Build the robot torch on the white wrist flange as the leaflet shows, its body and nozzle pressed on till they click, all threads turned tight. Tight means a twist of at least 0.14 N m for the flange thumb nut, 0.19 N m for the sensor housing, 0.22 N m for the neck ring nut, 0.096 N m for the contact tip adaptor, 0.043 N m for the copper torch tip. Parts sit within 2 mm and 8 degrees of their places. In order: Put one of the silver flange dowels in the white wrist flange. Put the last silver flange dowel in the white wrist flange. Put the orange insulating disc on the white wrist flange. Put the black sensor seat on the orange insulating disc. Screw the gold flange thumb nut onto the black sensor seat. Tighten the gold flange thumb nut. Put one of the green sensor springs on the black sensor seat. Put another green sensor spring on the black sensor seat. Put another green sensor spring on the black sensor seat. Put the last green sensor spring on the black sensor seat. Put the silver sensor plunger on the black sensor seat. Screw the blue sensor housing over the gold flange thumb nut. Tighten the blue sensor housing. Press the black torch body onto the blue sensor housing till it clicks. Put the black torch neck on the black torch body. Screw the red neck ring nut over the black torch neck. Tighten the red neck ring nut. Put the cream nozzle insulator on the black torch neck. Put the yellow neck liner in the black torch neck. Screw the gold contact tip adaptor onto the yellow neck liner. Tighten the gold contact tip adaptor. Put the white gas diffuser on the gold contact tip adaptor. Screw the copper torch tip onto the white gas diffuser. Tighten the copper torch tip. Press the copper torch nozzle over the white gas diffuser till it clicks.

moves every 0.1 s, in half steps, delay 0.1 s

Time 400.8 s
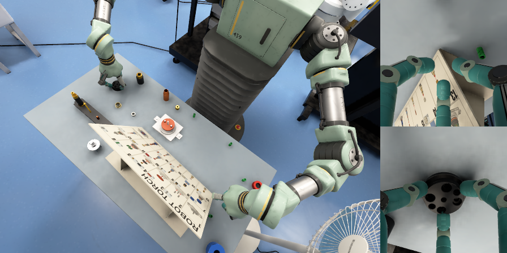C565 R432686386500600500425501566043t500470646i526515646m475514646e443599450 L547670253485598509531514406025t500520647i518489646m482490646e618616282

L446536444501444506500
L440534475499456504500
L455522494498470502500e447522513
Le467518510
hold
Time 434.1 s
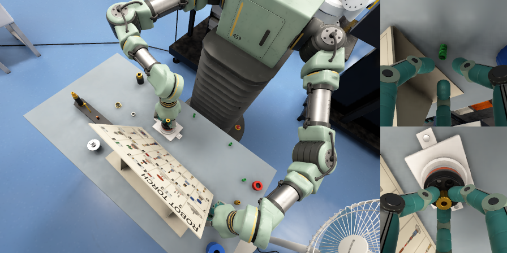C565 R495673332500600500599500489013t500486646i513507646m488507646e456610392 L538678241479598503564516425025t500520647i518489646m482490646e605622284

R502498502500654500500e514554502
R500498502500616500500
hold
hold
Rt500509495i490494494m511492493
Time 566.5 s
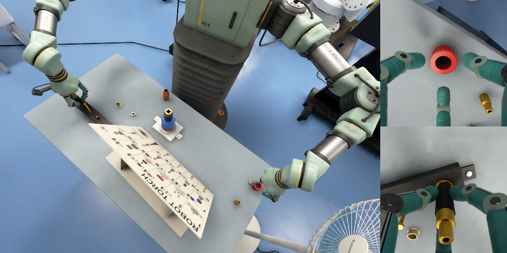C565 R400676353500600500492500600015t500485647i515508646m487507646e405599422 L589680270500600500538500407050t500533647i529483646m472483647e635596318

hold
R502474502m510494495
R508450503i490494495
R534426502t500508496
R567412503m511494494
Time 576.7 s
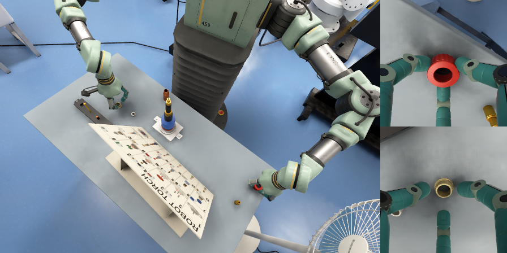C565 R437682358500600500499500600038t500473646i523514647m476514646e406604419 L590686270500600500538501407032t500524646i522488646m480488646e634599318

L460412552500478500500
L442404568500472500500
L429404576500470500500
L418406581500468500500t500489496i487507494m514507494
L412410582500468500500t500488495i485508493m516508493
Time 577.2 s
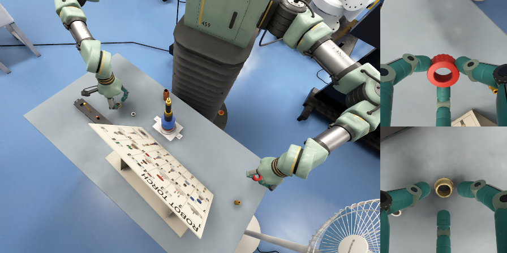C565 R437681358500600500499500600038t500473646i523514647m476514646e406604419 L582671279499600500550500413032t500524646i522488646m480488646e637592319

L406414581500468500500t500489496i487507494m514507494
L402418581502468500500t500488495i485509493m516508492e447458479
L399422580502468500500t500486494i483510492m517510491
L395424578502468500500i482510491m518510491
L393426576500468500500
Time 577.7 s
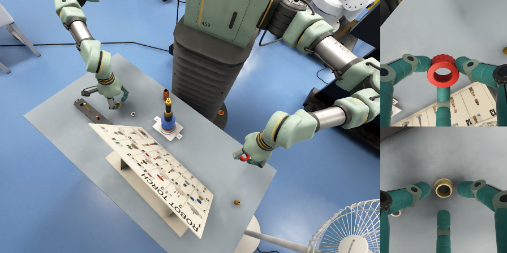C565 R437682358500600500499500600038t500473646i523514647m476514646e406604419 L564655294499600500567500426032t500524646i522487646m480488646e630584317

L391430575500468500500
L388432573500468500500
R502498502 L386434571502466500500
L384436570502468500500
L382438570500468500500
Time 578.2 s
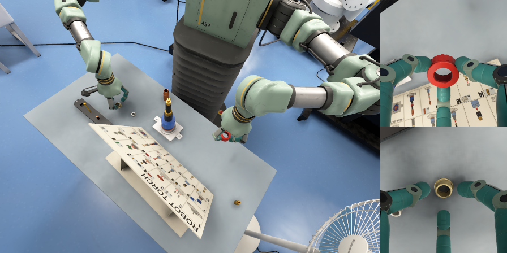C565 R436682358500600500499500600038t500473646i523514647m476514646e406604419 L545643306500600499580500440032t500524646i521487646m480488646e613577312

L380440568500468500500t500488495i486509493m516508492
L380442568500468502500t500490496i488508494m514507494
L378446566500468502500i488507495m513506495
L377450564500468502500
L375456563500468500500m513507494
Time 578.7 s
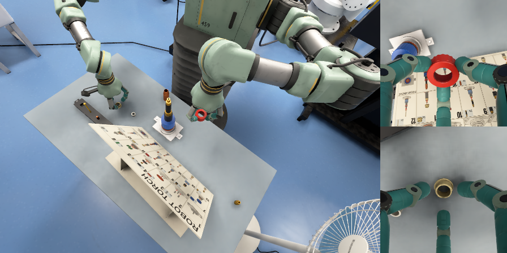C565 R437682358500600500499500600038t500473646i523514647m476514646e406604419 L522632319500600500591500459032t500524646i522488646m480488646e590571311

L378466558500468500500
L396490550500474502500
L422518536500480502500
L454540522500488502500
L479550511
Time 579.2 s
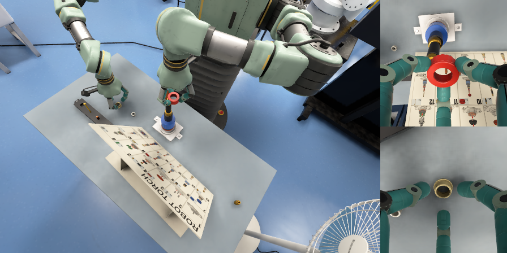C565 R436682358500600500499500600038t500473646i523514647m476514646e406604419 L498626331500600500598499479032t500524646i521487646m479488646e566569316

L495540505
hold
hold
hold
hold
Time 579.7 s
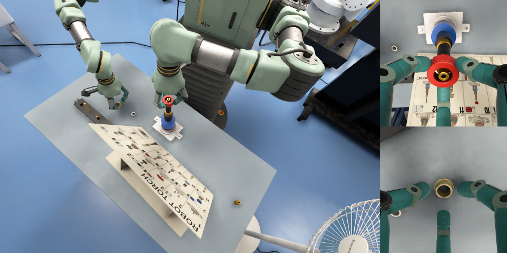C565 R437682358500600500499500600038t500473646i523514647m476514646e406604419 L495633332500600500598500482032t500524646i521487646m479488646e563574316

hold
hold
hold
L504498501
L506498501
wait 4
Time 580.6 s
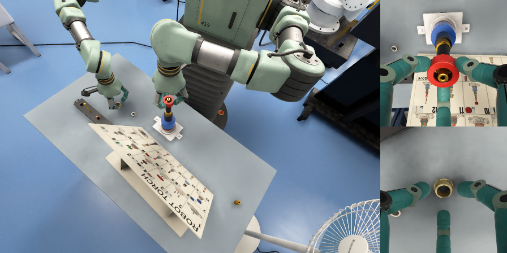C565 R436682358500600500499500600038t500473646i523514647m476514646e406604419 L495634332500600500598500482032t500524646i521487646m479488646e564574316

L502498502
L502502502
L502506502
L502510502
L502512502
L502512502
L502512502
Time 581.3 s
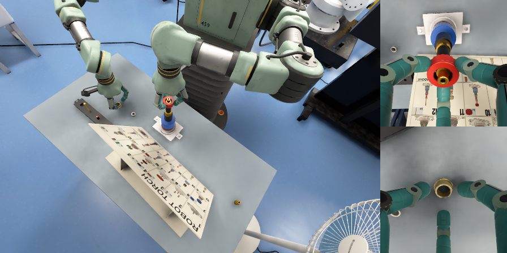C565 R436682358500600500499500600038t500473646i523514647m476514646e406604419 L495635332500600500598500482032t500524646i521487646m479488646e563575316

L504512501
L504512501
L504512501
L502512502
L502514502
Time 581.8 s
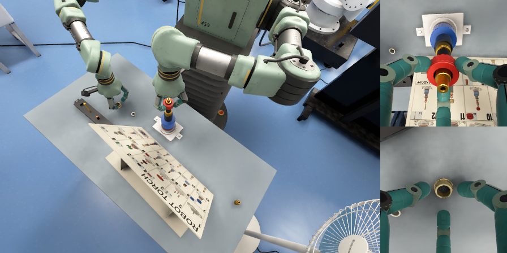C565 R436682358500600500499500600038t500473646i523514647m476514646e406604419 L495638332500600500598500482032t500524646i521487646m479488646e563577315

L502514502
L502514502
L502512502
L502512502
L504512501
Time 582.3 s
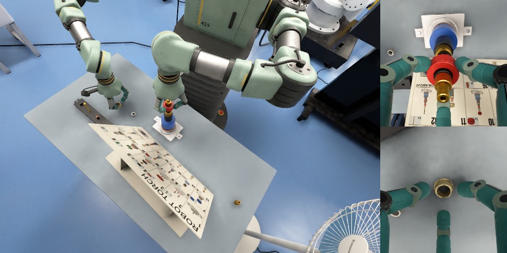C565 R436682358500600500499500600038t500473646i523514647m476514646e406604419 L495641332500600500598500482032t500524646i521487646m479488646e563579315

L504514501
L504514499t500491497i488508495m514507494
L502514500
L502512502
L502512502
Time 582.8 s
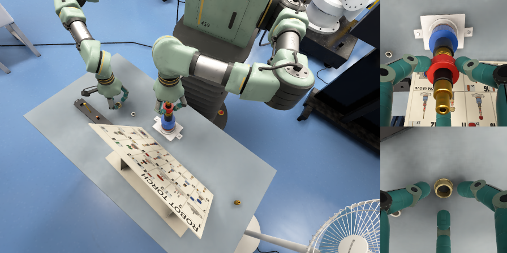C565 R436682358500600500499500600038t500473646i523514647m476514646e406604419 L495644332500600500598500482032t500524646i522487646m480488646e563581314

L502512502
L504512501
L504512501
L504514501
L502514502
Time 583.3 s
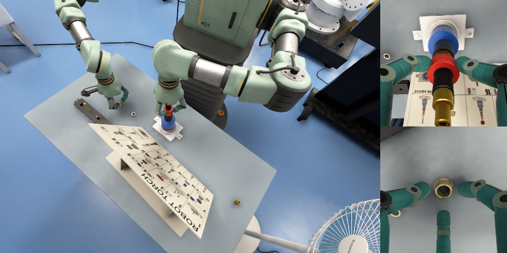C565 R436682358500600500499500600038t500473646i523514647m476514646e406604419 L495647332500600500598500482032t500524646i522488646m480488646e563583314

L502514502
L502512502
L502508502
L502506502
L502506502
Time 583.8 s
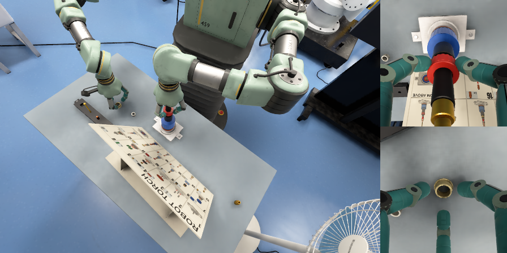C565 R436682358500600500499500600038t500473646i523514647m476514646e406604419 L495650332500600500598500482032t500524646i522488646m480488646e563585314

hold
hold
Lt500488496i486508494m515508493
Lt500487495i484509493m517509492
Lt500485494i482510491m519510490
L502498502t500486494
hold
Lm518510491
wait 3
L502498502500548500500t500490496i488507495m512507494
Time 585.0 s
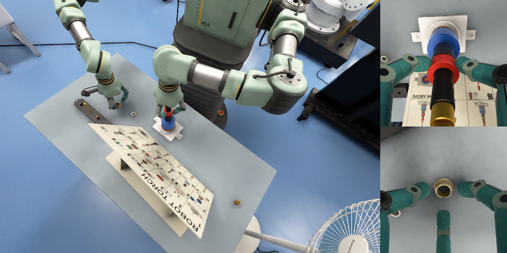C565 R437682358500600500499500600038t500473646i523514647m476514646e406604419 L495651332500600500598500482032t500524646i522488646m480488646e563585314

L502498502500598500500t500491496
L502498502500640500500i489507495
L502498502500658502500
L502498502500664502500
L502498502500668500500t500489496i488508494m515506494
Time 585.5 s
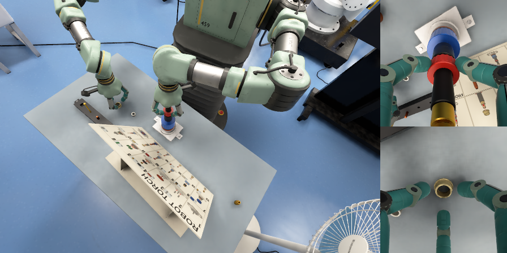C565 R436682358500600500499500600038t500473646i523514647m476514646e406604419 L495651332500600500572500431032t500524646i521487646m479489646e562582315

L502498502500668500500t500488495i486509493m517507492
L502498502500668500500t500486494i485510492m518508491
L502498502500668500500
L504498501500668500500t500487495
L504498501500668500500m518508492
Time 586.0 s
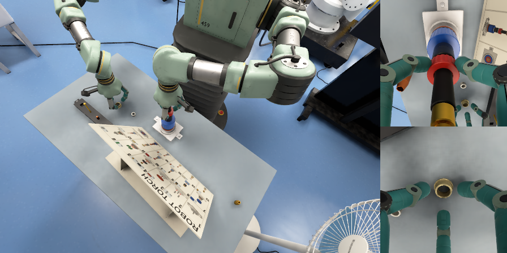C565 R436682358500600500499500600038t500473646i523514647m476514646e406604419 L495651332500600500470500405032t500524646i521487646m480489646e562577316

L504498501500668502500
L504498501500668500500
L502498502500668502500
L504498501500668500500
L502498502500668500500
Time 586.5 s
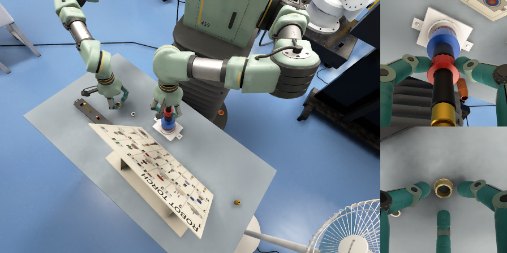C565 R436682358500600500499500600038t500473646i523514647m476514646e406604419 L495651333500600500401500484032t500524646i521487646m480489646e561573317

L504498501500670500500
L504498501500670500500
L504498501500668500500
L504498501500668500500
L502498500500668500500
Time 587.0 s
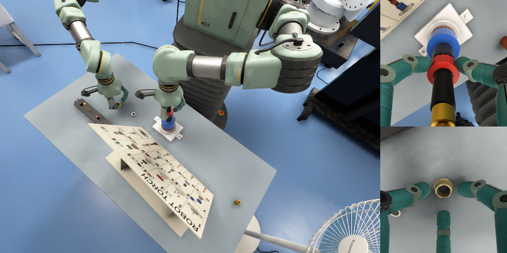C565 R436682358500600500499500600038t500473646i523514647m476514646e406604419 L495651333500600500442500582032t500524646i521487646m480489646e560570318

L502498500500668500500
L502498500500668500500
L502498500500668500500
L502498500500668500500
L502498500500660500500
